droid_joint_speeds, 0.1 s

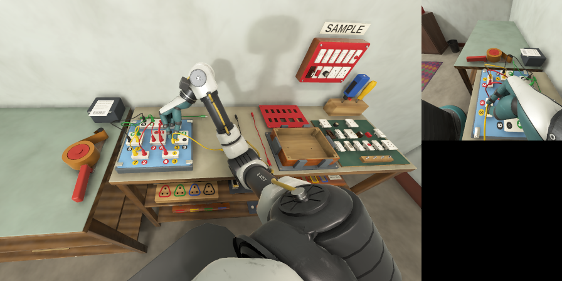R joints 38 25 110 74 -115 12, 462 -192 154, -43 31 -85, 76 64 -15, 0, tips 14 36 126, 18 51 125, 7 45 66, -10 41 59, -22 41 53. Torso joints 284. Base. Head -38 46. Camera 96 -53 578, 48 -42 -77, -61 -79 5

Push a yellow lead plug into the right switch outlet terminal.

[0.00, 0.00, 0.00, 0.00, 0.00, 0.00, 1.00, 0.000, 0.000, 0.000, 0.000, 0.000, 0.000, 0.000, 0.000, 0.000, 0.000, 0.000, 0.000, 0.000, 0.000, 0.000, 0.000, 0.000, 0.000, 0.00, 0.00, 0.00]
